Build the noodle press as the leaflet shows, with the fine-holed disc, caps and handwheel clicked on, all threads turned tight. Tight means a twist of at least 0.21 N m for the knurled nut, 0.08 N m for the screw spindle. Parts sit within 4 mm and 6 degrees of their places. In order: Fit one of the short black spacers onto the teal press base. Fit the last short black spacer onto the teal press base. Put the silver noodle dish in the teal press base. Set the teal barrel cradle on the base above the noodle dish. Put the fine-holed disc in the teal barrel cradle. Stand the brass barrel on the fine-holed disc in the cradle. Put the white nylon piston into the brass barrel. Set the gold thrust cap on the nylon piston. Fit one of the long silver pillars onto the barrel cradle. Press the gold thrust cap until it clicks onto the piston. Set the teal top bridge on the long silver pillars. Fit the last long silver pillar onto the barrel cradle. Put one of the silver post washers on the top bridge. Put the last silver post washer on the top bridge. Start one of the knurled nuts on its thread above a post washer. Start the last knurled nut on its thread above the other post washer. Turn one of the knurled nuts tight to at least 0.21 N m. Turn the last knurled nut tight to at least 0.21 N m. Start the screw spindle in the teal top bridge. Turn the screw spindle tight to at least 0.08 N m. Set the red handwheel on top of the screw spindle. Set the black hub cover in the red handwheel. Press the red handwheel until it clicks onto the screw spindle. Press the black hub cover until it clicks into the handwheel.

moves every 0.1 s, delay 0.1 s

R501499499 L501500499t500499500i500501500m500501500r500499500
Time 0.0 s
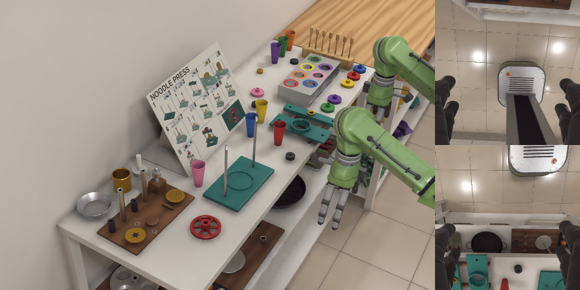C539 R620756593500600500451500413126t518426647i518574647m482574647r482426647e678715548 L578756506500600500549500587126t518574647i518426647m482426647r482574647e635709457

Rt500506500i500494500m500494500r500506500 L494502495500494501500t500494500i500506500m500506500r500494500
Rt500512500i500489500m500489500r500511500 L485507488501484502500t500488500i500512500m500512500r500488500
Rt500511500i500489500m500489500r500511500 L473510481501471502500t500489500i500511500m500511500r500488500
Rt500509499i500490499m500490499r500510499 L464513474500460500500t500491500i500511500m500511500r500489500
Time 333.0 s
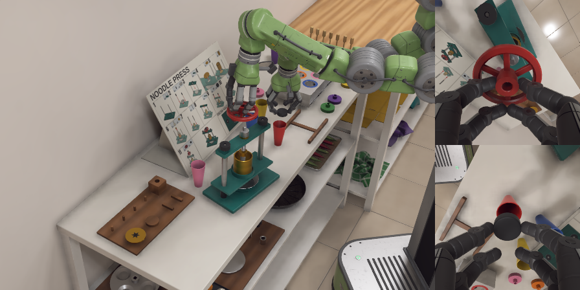C539 R555771638498599517401500490031t519476647i518524647m482517646r482484645e631726641 L515732581483599495528500404023t518519647i518480646m482492643r482507642e598693566

L497520497
L500515498
L502508499
hold
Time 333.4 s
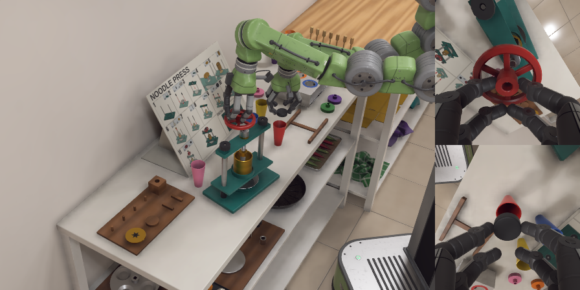C539 R555771638498598517401500490031t519476647i518524647m482517646r482484645e631726641 L513739580484599495529500404023t518519647i518480646m482492643r482507642e597695566

hold
hold
L509501498
L514503497
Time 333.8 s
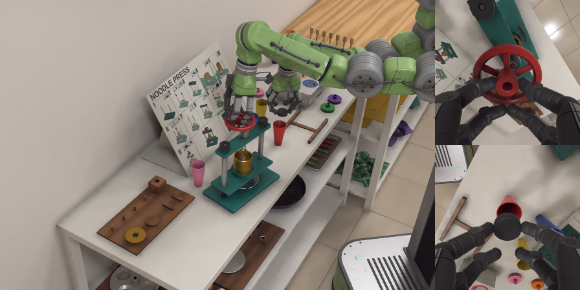C539 R555771638498599517401500490031t519476647i518524647m482517646r482484645e631726641 L514740580484599495529500404023t518519647i518480646m482492643r482507642e598696566

L512506497
L506506498
L503507499
L502507500
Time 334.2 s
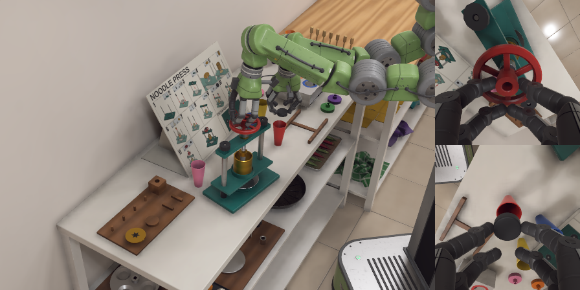C539 R555771638498599517401500490031t519476647i518524647m482517646r482484645e631726641 L517742579483598495529500404023t518519647i518480646m482492643r482507642e601701565

L501506500
L501505500
L502503499
hold
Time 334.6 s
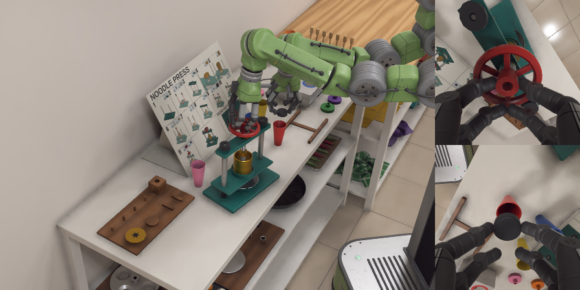C539 R555771638498599517401500490031t519476647i518524647m482517646r482484645e631726641 L517745579484599495529500404023t518519647i518480646m482492643r482507642e601703565

hold
Lt500493497i500511497
Lt500498499i500504499
Lt500501500i500499500m500499500r500501500
Lt500501500i500499500m500498500r500502500
Lt500501500i500498500m500497500r500502500
Lt500502500i500498500m500497500r500503500
Lt500505500i500495500m500492502r500509502
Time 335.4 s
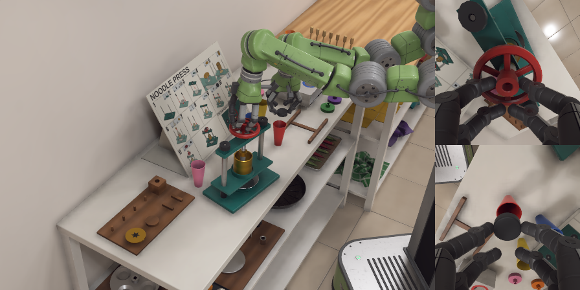C539 R555771638498599517401500490031t519476647i518524647m482517646r482484645e631726641 L517746579484599495529500404027t518521647i518478647m482490643r482509642e601703565

Li500496500m500489503r500512503
Lt500502500i500498500m500489503r500511503
Lm500492502r500508502
Li500501500r500505502
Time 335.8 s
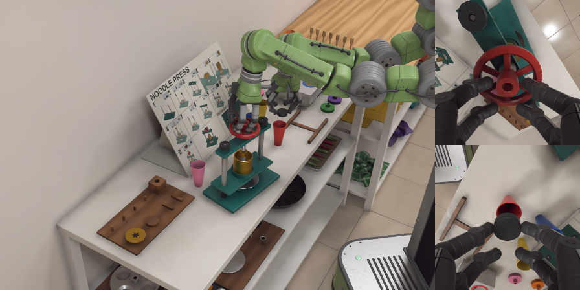C539 R555771638498599517401500490031t519476647i518524647m482517646r482484645e631726641 L517746579484599495529500404035t518525647i518474647m482479645r482520645e601703565

L502494500m500497501
L502489500
L501486500r500501500
L501487499m500499500
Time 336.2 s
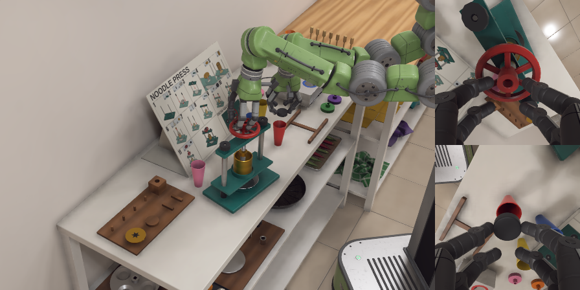C539 R555771638498599517401500490031t519476647i518524647m482517646r482484645e631726641 L517743579484599495529500404034t518525647i518475647m482476647r482524647e601702565

L501491499
hold
hold
Lt500496500i500503500m500503500r500497500
Lt500494500i500505500m500505500r500495500
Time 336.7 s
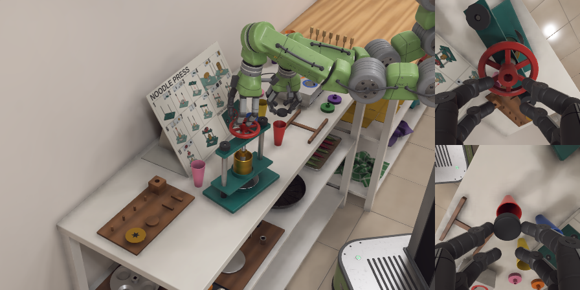C539 R555771638498599517401500490031t519476647i518524647m482517646r482484645e631726641 L517741579484599495529500404034t518525647i518475647m482475647r482525647e600700565

Lt500494500i500505500m500505500r500495500
Lt500494500i500505500m500505500r500495500
Lt500494500i500505500m500505500r500495500
Lt500494500i500505500m500505500r500495500
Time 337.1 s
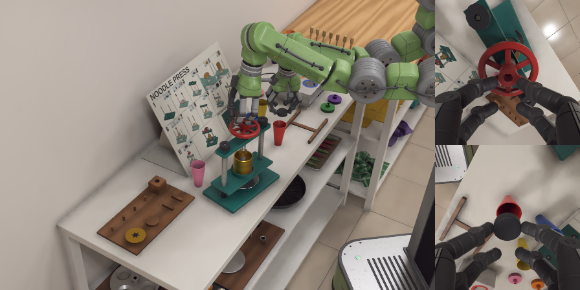C539 R555771638498599517401500490031t519476647i518524647m482517646r482484645e631726641 L517741579484599495529500404020t518517647i518481647m482481647r482519647e600700565

Lt500494500i500505500m500505500r500495500
Lt500494500i500505500m500505500r500495500
Lt500494500i500505500m500505500r500495500
Lt500494500i500506500m500505500r500495500
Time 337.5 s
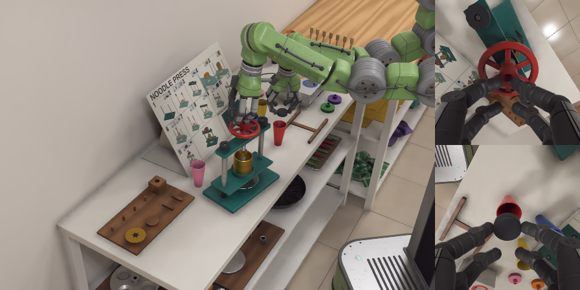C539 R555771638498599517401500490031t519476647i518524647m482517646r482484645e631726641 L517741579484599495529500404007t518509647i518487647m482487647r482513647e600700565

Li500506500m500505500r500495500
Li500506500m500505500r500495500
L502502499i500505500m500505500r500495500
L502505499t500494497i500509496m500507497r500493497
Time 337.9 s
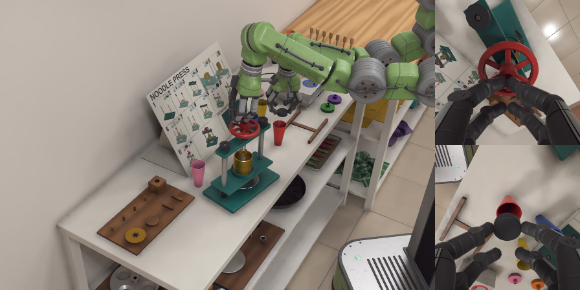C539 R555771638498599517401500490031t519476647i518524647m482517646r482484645e631726641 L517741579484599495529500404000t518506647i518492648m482492647r482508647e600700565

L502506499t500490495i500513493m500512494r500488494
L502508499499500500500t500489494i500515492m500513493r500487493
L502510498t500474483i500536475m500534476r500466476
L502512498t500463471i500548457m500547457r500453457
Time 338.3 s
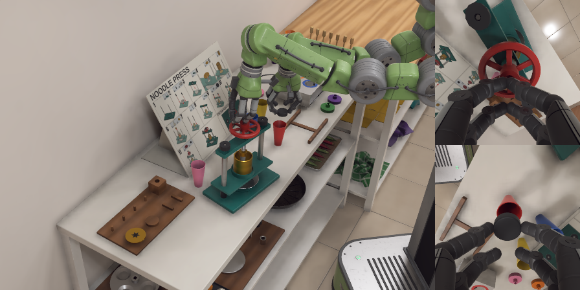C539 R555771638498599517401500490031t519476647i518524647m482517646r482484645e631726641 L517742580483598495529500404000t518504646i518494645m482495646r482505646e600701565

L503514497t501463470i500548456m500547456r500453455
L503517497i500548457r500454456
L503519496i500547459
L503520495t500466473i500544463m500543461r500456460
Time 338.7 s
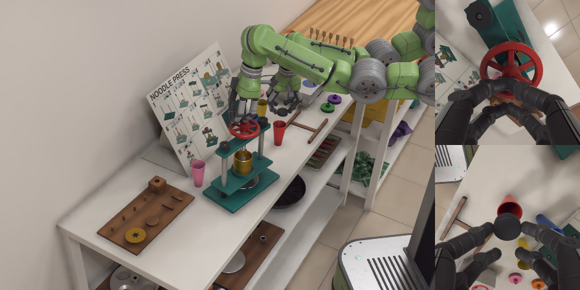C539 R556771639498599517401500490031t519476647i518524647m482517646r482484645e631726641 L517743580483598495529501404000t519503646i518495643m482496645r482504645e600701565

L504520495t500471479i500538473m500537470r500462469
Lt500477484i500531481m500530478r500469477
Lt500484489i500523488m500522485r500477485
Lt500490494i500513495m500513492r500487492
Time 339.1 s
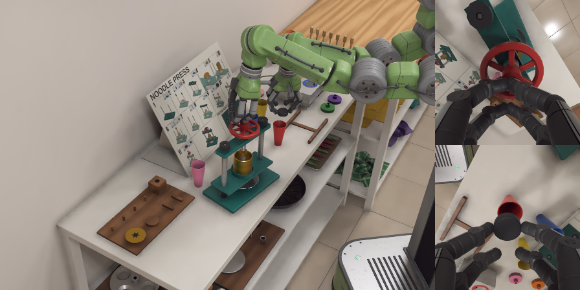C539 R556771639498599517401500490031t519476647i518524647m482517646r482484645e631726640 L517743580483598496529501404000t519504645i518495642m482495645r482505645e600701565

L504517495t500495496i500508498m500508495r500493495
L504507495t500505500i500497503m500497499r500503499
L504497495t500524502i500477506m500477502r500523502
L505490494t500536502i500464505m500465502r500535502
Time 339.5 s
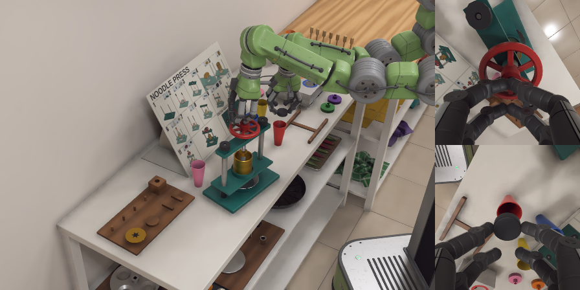C539 R555771638498599517401500490031t519476647i518524647m482517646r482484645e631726640 L517743580484599495529500404000t518506644i518493642m482493644r482507644e600701565

R501497498 L508484492t500537503i500464504m500469502r500531502
R497491492 L515484484t500518500i500479500m500482500r500518500
R491483483500501500500 L522488474500500500500t500504500i500494499m500494500r500506500
R483472472500503500500 L529493463500499499500t500498500m500499500
